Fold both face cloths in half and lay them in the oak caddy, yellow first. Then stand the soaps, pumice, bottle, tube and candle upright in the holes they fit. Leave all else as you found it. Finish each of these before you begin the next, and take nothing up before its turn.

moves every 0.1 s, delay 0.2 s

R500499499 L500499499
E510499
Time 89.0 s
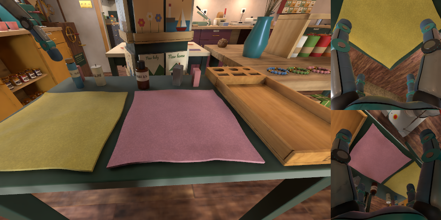C536 R523490279501600500400501501126t500427623i572500623m500572623r428500623e586465298 L437513304500600500600500499126t500573623i573500623m500427623r427500623e375480275 E501536

E536496
E569492
E595489
E604488
E593490
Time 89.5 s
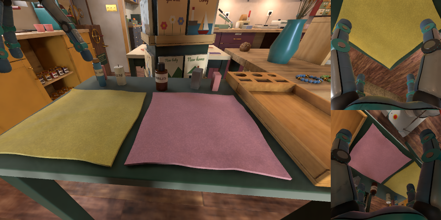C534 R532490274501600499402501519126t500427623i572500623m500572623r428500623e597465282 L452514314500600500598500481126t500573623i573500623m500427623r427500623e385481297 E512535

E563493
hold
hold
hold
hold
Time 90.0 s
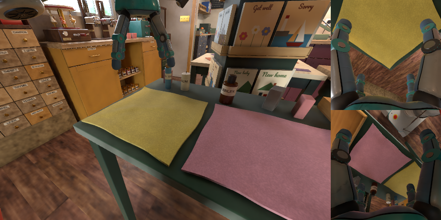C532 R546491259500600499416501555126t500427623i572500623m500572623r428500623e610466242 L488515326500600500584500445126t500573623i573500623m500427623r427500623e419482335 E534532

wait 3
Li503500499r497500499
Li510500495r490500495
Li515500492r485500492
Li514500492r486500492
Li511500493r489500493
Li509500493r491500493
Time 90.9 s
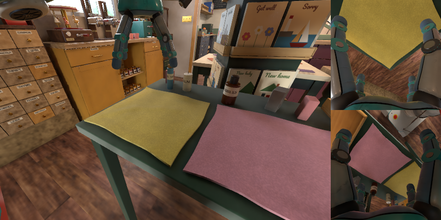C532 R547491259500600499417501555126t500427623i572500623m500572623r428500623e610466241 L488515326500600500583500445126t500573623i581500619m500427623r419500619e420482336 E534532

Li507500494r493500494
hold
hold
Ri503500499r497500499
Ri510500495r490500495
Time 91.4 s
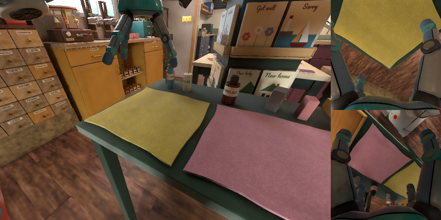C532 R547491259500600499417501555126t500427623i572500623m500572623r428500623e610466241 L488515326500600500583500445126t500573623i595500610m500427623r405500610e420482336 E534532

Ri512500494r488500494
Ri518500489r482500489
Ri516500489r484500489
Ri510500493r490500493
Ri506500495r494500495
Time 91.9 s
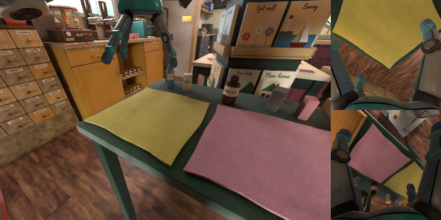C532 R547491259500600499417501555126t500427623i588500615m500572623r412500615e610466241 L488515326500600500583500445126t500573623i596500609m500427623r404500609e420482336 E534532

hold
Rt500503500m500498500 Lt500497500m500503500
R498500502500497500500t500511500m500489500 L499499500500497500500t500489500m500511500
R496503506500493500500t500512500m500488500e498497503 L497500501500493500500t500488500m500512500e496494499
R493507511500489500500t500511500m500489500e497495503 L495501503500489500500t500490500m500511500e490488499
R491509515501485500500t500507499m500490499e495494505 L493501504500485500500t500493500m500511500e489485498
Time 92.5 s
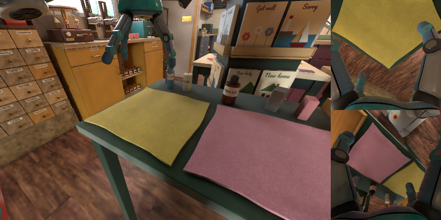C532 R546492259500600499415501552117t500434624i596500608m500566624r404500608e610467241 L488515326500600500585500448118t500565624i596500609m500434624r404500609e420482336 E534532

R490510517501482500500t500505500m500489500e495491506 L492502504500483500500t500494500m500511500e487485497
R490510519500481500500t500505500m500489500e494485505 L492502505500482499500t500495500m500511500e488490497
R489511518500481500500t500506500m500488500e494484505 L493502505500481499500t500494500m500511500e490497497
R490511518501481501500t500507500m500489500e492490506 L492502505500481500500t500493500m500511500e492499497
R490510518501481501500t500508500m500488500 L492502505501482500500t500492500m500512500
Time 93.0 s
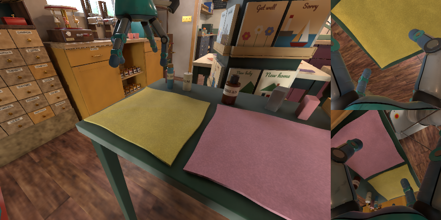C532 R541497269501600499403501524090t500446623i596500608m500549623r404500608e607461243 L484516329500600500597500475090t500554624i596500609m500451623r404500609e414474335 E534532

R490511518500482500500t500508500m500494500 L492503504500482500500t500492500m500510500
R489511519500482500500t500508500m500495500 L492502505500482500500t500493500m500505500
R490511518501481500500t500508500m500496500 L492502505500482500500t500492500m500504500
R490511517501481500500t500502500m500496499 L493502504500481500500t500498499m500505499
R490511518501481500500t500512497i498500501m500480494r502500501 L493502504500481500500t500488497i498500502m500520494r502500502
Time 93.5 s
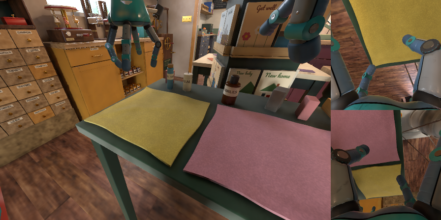C532 R536504279500600499401500488066t500458623i596500608m500538623r404500608e601462248 L480519332500600500599500510066t500543624i596500609m500464624r404500609e409475333 E534532

R490511519501481500500t500505500i499500500m500499500r501500500 L492503505500482500500t500495500i501500500m500501500r499500500
R490511518500481500500t500502500i500500499m500501501r500500499 L492503505500482500500m500496501
R489511518500481500500t500499501i502500499m500508502r498500499 L492502505500482500500t500500501
R489511518501482500500i501500500r499500500 L493503505500482500500
R490511519501482500500 L493503505500481500500
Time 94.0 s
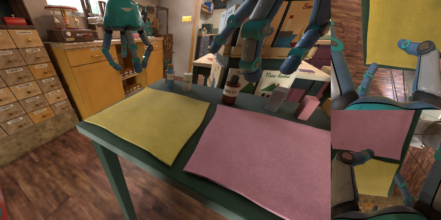C532 R530511289500600499411500454052t500465623i595500609m500531623r405500609e594466253 L476521334500600500590500544052t500535623i596500609m500469623r404500609e405474331 E534532

R490511518501481500500r501500500 L493504504500481500500
R490510518501481500500 L493505504500482500500m500499500
R489511518501481500500 L493506504501482500500
R489513519501481500500i500500499r497500497 L494507504501482500500
R489515519501482500500r497500497 L494508503500482500500
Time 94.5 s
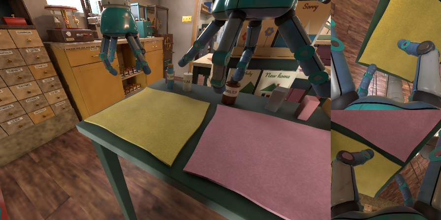C532 R525518299500600500433500426055t500465623i596500609m500534623r406500611e585470258 L473524337500600500569500572054t500534623i595500610m500466623r405500610e401474329 E534532

R487521519500483500500i501500499 L495511503500482500500
R486526519500484500500i503500497r497500497 L497514502500483500500
R487525515501489500500i503500497 L499517500500487500500
R491521509501494500500i503500497 L502517498500492500500
R495512504 L502511498
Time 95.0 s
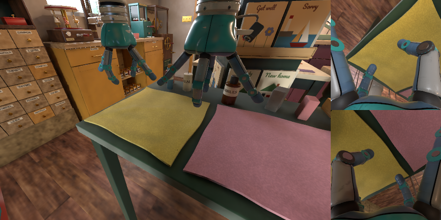C532 R518530310500600499460499408055t500465623i594500610m500534623r407500611e573475261 L470530339500600500541500591055t500534623i595500610m500466623r405500610e399476328 E534532

R498504501 L501503499500499500500
hold
hold
hold
hold
R500498499
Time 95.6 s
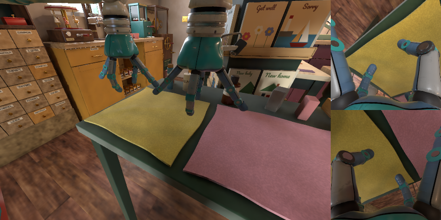C532 R516535312500600500463500407055t500465623i594500611m500534623r407500611e569478262 L471535338500600500537500593055t500534623i595500610m500466623r405500610e400479328 E534532

R500497498 L499497499
hold
R499498499
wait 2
R500501500 L500501500
R500508502 L499508501
R501515503500499500500 L499515502500499500500
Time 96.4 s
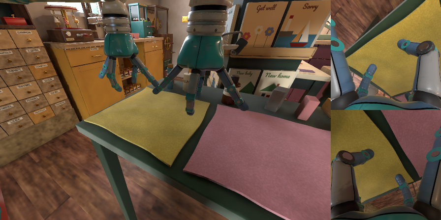C532 R516534311500600500463500407055t500465623i594500611m500534623r407500611e569478262 L471534338500600500537500593055t500534623i595500610m500466623r405500610e399478328 E534532

R501519504 L499520503
R500519503500499500500 L499520503501499500500
R500517501500499500500 L498517502
R500513500 L499512500
R499507500 L500507499
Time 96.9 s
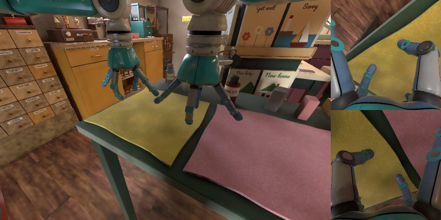C532 R516543313500600500464500407055t500465623i594500611m500534623r407500611e567483261 L470543340500600500536500593055t500534623i595500610m500466623r405500610e400482328 E534532

R499503500 L500503499
R500502499 L500502500
L500503500
Rm500500501
Lt500501500
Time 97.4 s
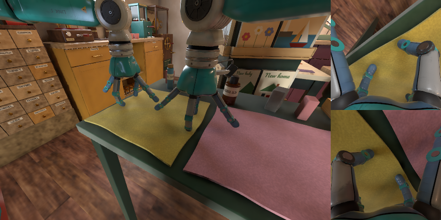C532 R517547314500600500465500406055t500465623i594500611m500534622r407500611e566485261 L470547340500600501535500594055t500534623i595500610m500466623r405500610e400485328 E534532

Rm500501501
Rt500501500m500501501
Rt500505501i502500498m500496501 Lt500496501m500504501
R500501500t500504500 L500501499
Rt500505500 Lt500495500
Rt500506500m500494500 Lt500494499m500505500
R500501500t500506500 L500501500t500493500m500506500
Rt500506500m500499500 Lt500494500
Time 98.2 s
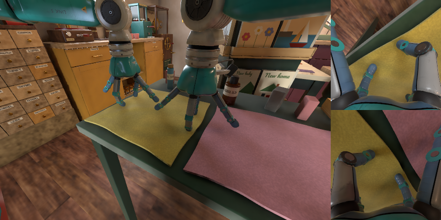C532 R517547313500600500465500406051t500468623i593500611m500533624r407500611e566485261 L470547340500600501536500593052t500531624i595500610m500466623r405500610e400485328 E534532

Rt500507499 Lt500494500m500506500
Rt500507499 Lt500493499m500501499
Rt500506499 Lt500494499
Rt500506500 L499501500t500494500
Rt500505500 Lt500495500m500501500
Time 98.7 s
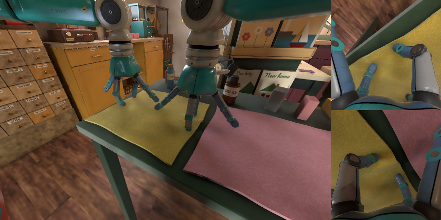C532 R517547314500600500465500406044t500476623i593500611m500533623r407500611e566485261 L470547340500600500535500593042t500523623i595500610m500467623r405500610e400485328 E534532

Rt500505500 Lt500495500m500500501
Rt500506500 Lt500494499
Rt500506500 Lt500494499
Rt500506500 Lt500494500
Rt500507499 Lt500495500
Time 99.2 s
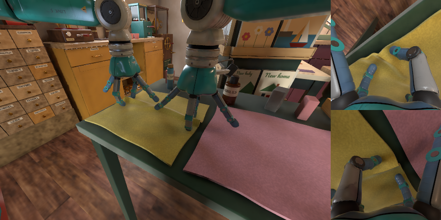C532 R517547314500600500465500406038t500482624i593500611m500533623r407500611e566485261 L470547340500600501535499594037t500516623i595500610m500467623r405500610e400484327 E534532

Rt500507499 Lt500495500
R499500499t500507499 L499502500t500494500
Rt500506500 Lt500494500
R500501500t500506500 L499501499t500494500
Rt500506500 Lt500494499
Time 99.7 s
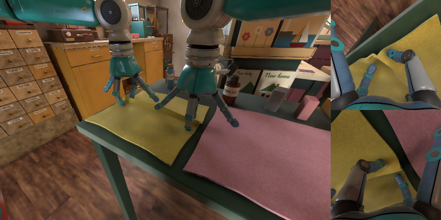C532 R516546313500600500465500406029t500491624i593500611m500533624r407500611e566485261 L470547340500600501535499594030t500509624i595500610m500466623r405500610e400484327 E534532

Rt500506499 Lt500493499
Rt500507499 Lt500494499
Rt500509495m500486496r497500498 Lt500496498m500506499
R499501499t500517487i500500499m500471488r499500500 Lt500487491i499500501m500523492r501500501
Rt500523479i497500502m500460478r503500502 Lt500479482i497500503m500536482r503500503
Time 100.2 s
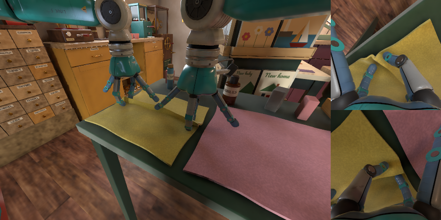C532 R517546314500600500465500406021t500499624i593500611m500534624r407500611e566485261 L470547340500600501535500594021t500501623i595500610m500467623r405500610e400484327 E534532

Rt500519483i495500504r506500505 Lt500478481i494500505m500538478r506500505
Rt500518485i496500503m500470482r506500505 Lt500481484i493500505m500531481r507500505
Ri497500502m500471483r504500503 Li494500505r506500505
Li495500503r505500503
Rt500518484m500470482 Li495500504r505500503
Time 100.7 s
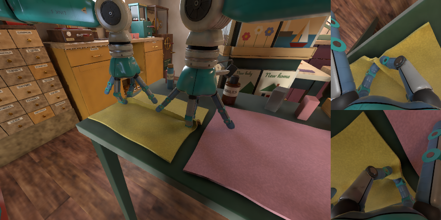C532 R516547313500600500465500406002t500506618i586500617m500522620r412500616e566485261 L470547340500600500535500594003t500494619i589500615m500478620r411500615e400485327 E534532

R500498500i501500499r502500501 L500497500t500481483i495500503m500531481r505500503
R500492500e499502497 L500491500i495500503r505500503e499497499
R500484500t500519484e498499495 L499483500i498500501r505500503e499491497
R500477499i503500498m500470481r503500501e497493495 L499476499i498500501e499486497
R500473499r504500502e498489496 L499474499i498500501e499484498
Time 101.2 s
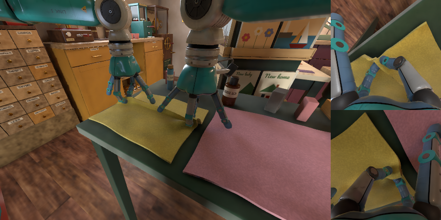C532 R516546314500600500465500406001t500506619i581500620m500521620r416500618e566487261 L470547340500600500535500594003t500494619i582500619m500477620r418500619e400486327 E534532

R500477499t500519483m500469481r505500502e498489497 L500478499i498500501e500485498
R500481499r505500503e497489497 L500480499i498500501e500486498
R500481499r505500502e497488497 L500480500i498500501e500485498
R500484499m500469480r504500502e496490496 L499485500e500487498
R500492500e496496496 L499493499i498500501e500493498
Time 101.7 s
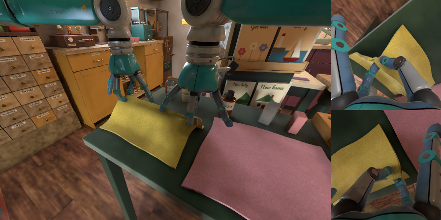C532 R517545314500600500465500406001t500507619i582500620m500522621r421500621e565493259 L470546340500600501535499594003t500494619i579500620m500478620r421500621e400489326 E534532

Le501499499
hold
hold
hold
hold
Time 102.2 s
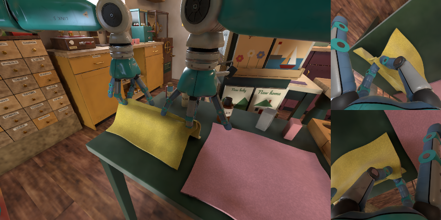C532 R517548314500600500465500406001t500507619i582500620m500522621r425500622e563495258 L470548340500600500535500594003t500494619i578500621m500478620r421500621e400490325 E534532

hold
R500491499 L500490500
R500481499 L500481499
R500471499 L499471499
R499465499 L499465499
R499462499501500500500 L499462499499500499500
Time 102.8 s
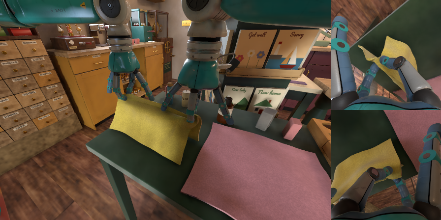C532 R517542314500600500465500406001t500507619i582500619m500522621r425500622e564493258 L470543340500600501535500594003t500494619i577500621m500478620r421500621e400488326 E534532

R500464499 L499463499
R500471499 L499470499
R500479499 L499480499
R500489499 L500489500
hold
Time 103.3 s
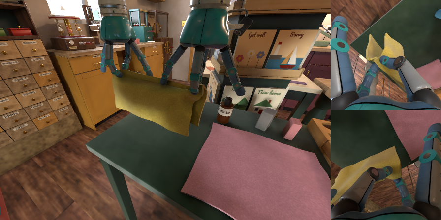C532 R517525314500600501465501406001t500507619i582500619m500522621r425500622e565484260 L470525340501600500535500594003t500494619i577500621m500478620r421500621e399480327 E534532

hold
R499498499
hold
hold
R500499499
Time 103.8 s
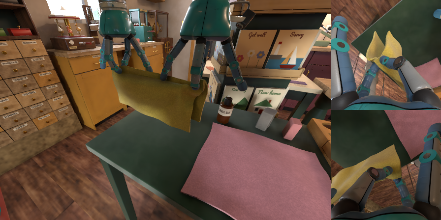C532 R517523314500600501465501406001t500507619i582500619m500522621r425500622e565483260 L470524340501600500535500594003t500494619i577500621m500478620r421500621e400479327 E534532

hold
hold
hold
hold
R500490499 L499489499
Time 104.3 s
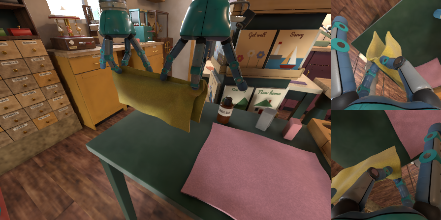C532 R517524313500600501465501406001t500507619i583500619m500522621r425500622e565483260 L470524340501600500535500594003t500494619i577500621m500478620r421500621e400479327 E534532

R500480499e502484502 L499479499
R499469499e501474503 L499469499
R500464499e500470503 L499465499e502480503
R500469499499500500500e501470501 L499469498e502479502
R500478499e501476500 L499477498e502486502
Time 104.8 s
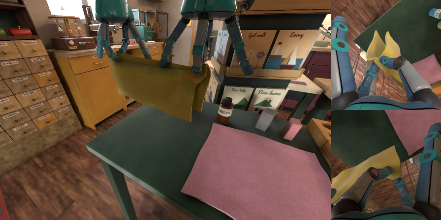C532 R517514314500600501465501406001t500507619i583500619m500522621r425500622e565477261 L470515340501600500535500594003t500494619i577500621m500478620r421500621e400476328 E534532

R500487499 L500487499e501492500
R499495499
hold
L499499500
hold
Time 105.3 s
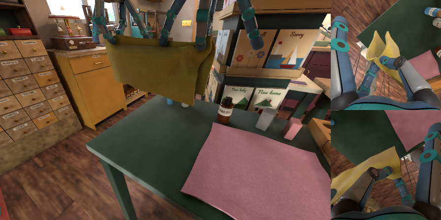C532 R517506313500600500464500407001t500507619i583500619m500522621r425500622e565467261 L470506340500600500535500594003t500494619i577500621m500478620r421500621e401468328 E534532

hold
hold
B498500498
B489500487
L499498498501500500500 B475501469
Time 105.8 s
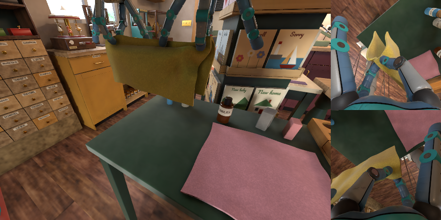C532 R517506314500600500465500407001t500507619i583500619m500522621r425500622e565467261 L470507340500600500535500594003t500494619i577500621m500478620r421500621e401468328 E534532

R499497496 B462501453
L499497496 B455500445
B456498441
R501500501 B462497443
B474497451
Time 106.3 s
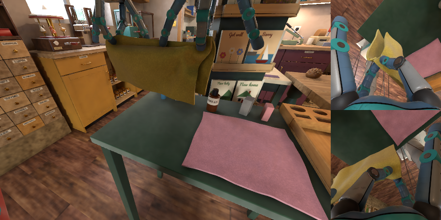C532 R517506313500600500465500406001t500507619i583500619m500522621r425500622e566467265 L471506340500600501535499594003t500494619i577500621m500478620r421500621e401469329 E534532

L500499501500501500500 B489496463
B506495467
B522495465
B536496462
B545496460
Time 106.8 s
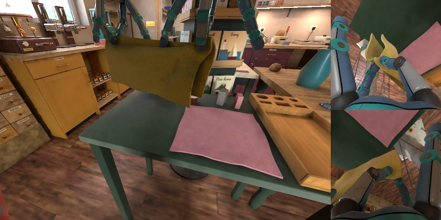C532 R517506313500600500465500406001t500507619i583500619m500522621r425500622e564467262 L471506340501600501536499593003t500494619i577500621m500478620r421500621e398469326 E534532

B549495456
B546494459
B538493472
B526492492
R495497496 L495497496
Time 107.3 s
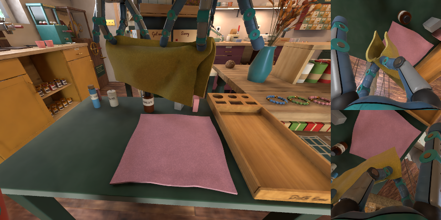C532 R517506313500600500465499406001t500507619i583500619m500521621r425500622e563467261 L471507340500600500536500593002t500494619i577500621m500478620r421500621e397468324 E534532

hold
hold
hold
hold
hold
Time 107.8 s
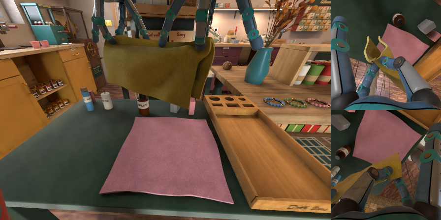C532 R517506313500600500465500406001t500507619i583500619m500521621r425500622e565467262 L470506340500600501536499593002t500494619i577500621m500478620r421500621e401468328 E534532

hold
hold
hold
hold
B500500500
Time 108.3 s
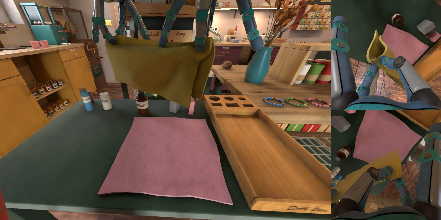C532 R517506313500600500465500406001t500507619i583500619m500521621r425500622e565467261 L470506340500600500536500593002t500494619i577500621m500478620r421500621e401468328 E534532

hold
hold
E493504
E472515
E444530
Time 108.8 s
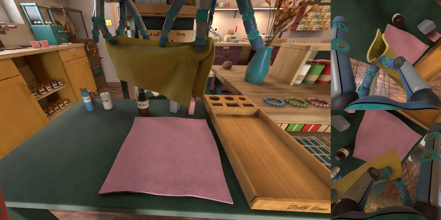C532 R517506313500600500465500406001t500507619i583500619m500521621r425500622e565467262 L470506340500600500536499593002t500494619i577500621m500478620r421500621e401468328 E534532

E425541
E426540
E448528
hold
hold
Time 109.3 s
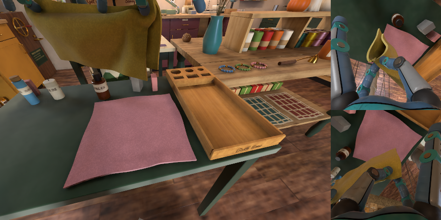C541 R490503315500600500495500400001t500507619i583500619m500521621r425500622e552463281 L438503327500600500506500600002t500494619i577500621m500478620r421500621e375465294 E517542

hold
hold
hold
hold
hold
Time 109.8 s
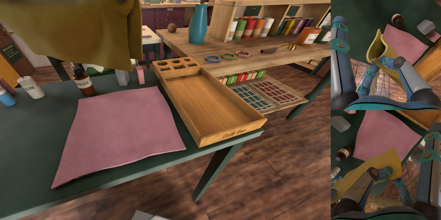C543 R485502315500600500501500400001t500507619i583500619m500521621r425500622e549463284 L432502323500600500499500600002t500494619i577500621m500478620r421500621e371464286 E513543

hold
hold
hold
hold
hold
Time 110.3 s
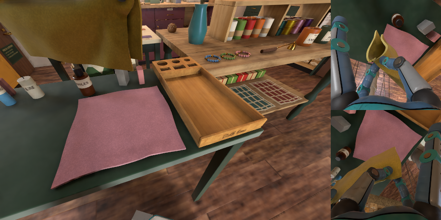C543 R485502315500600500501500400001t500507619i583500619m500521621r425500622e549463284 L432502323500600501499499600002t500494619i577500621m500478620r421500621e371464286 E513543

hold
hold
hold
hold
hold
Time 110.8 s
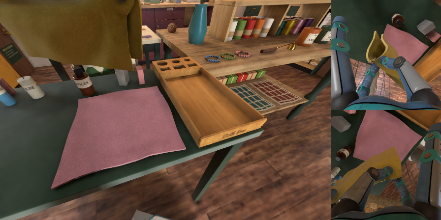C543 R485502315500600500501500400001t500507619i583500619m500521621r425500622e549463284 L432502323500600501499499600002t500494619i577500621m500478620r421500621e371464286 E513543

hold
hold
hold
hold
hold
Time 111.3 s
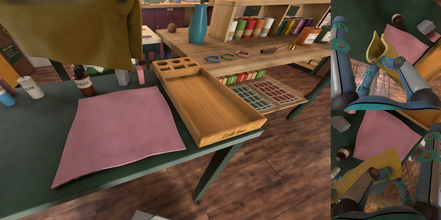C543 R485502315500600500501500400001t500507619i583500619m500521621r425500622e549463284 L432502323500600501499499600002t500494619i577500621m500478620r421500621e371464286 E513543

hold
hold
hold
hold
hold
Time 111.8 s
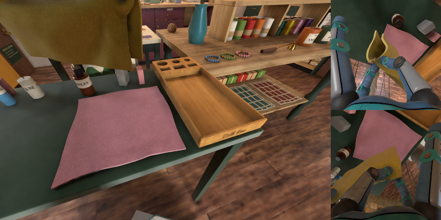C543 R485502315500600500501500400001t500507619i583500619m500521621r425500622e549463284 L432502323500600501499499600002t500494619i577500621m500478620r421500621e371464286 E513543

hold
hold
hold
hold
hold
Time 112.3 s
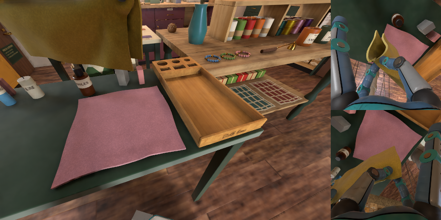C543 R485502315500600500501500400001t500507619i583500619m500521621r425500622e549463284 L432502323500600501499499600002t500494619i577500621m500478620r421500621e371464286 E513543

hold
hold
R508501497502503500500 L509501502502503500500
R517505496504506499500 L519505506504506499500
R527509495506509499500e533502505 L531508511506509499500
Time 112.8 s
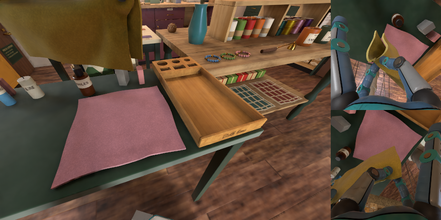C543 R485502315500600500500500400001t500507619i583500619m500521621r425500622e549463284 L432502323500600501500499600002t500494619i577500621m500478620r421500621e371464286 E513543

R533511493507512498500e539498504 L539511515507512498500
R537513491507513497500 L544512516508514498500
R537513492507514497500 L545512516508514497500
R536512493508514496500 L547512516509513496500
R535512492508514496500e531499496 L546513515508513496500
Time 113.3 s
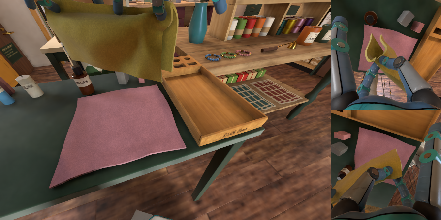C543 R502507312505599512481513403001t500507619i583500619m500521620r425500622e567463286 L452507331505599512520487597002t500494619i577500621m500478620r421500621e382471297 E513543

R534513492507514496500e528492496 L546513515508514496500
R534513494507513495500e524494495 L547513514508514495500
R533513494506513494500 L547513514507513495500
R531510495506514494500 L547509515508513494500
R530512494506514494500e515493496 L547512513508514494500
